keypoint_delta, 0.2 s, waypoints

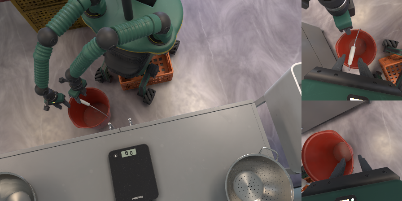R -572 1545 409, 15 98 -12, -98 14 -12, 48. L -427 1414 427, -9 98 -17, 43 19 88, 47. Camera 1857, -1 96 28, 100 1 0

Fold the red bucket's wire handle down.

R504524496493501500506499501 L498521496499499496503501504
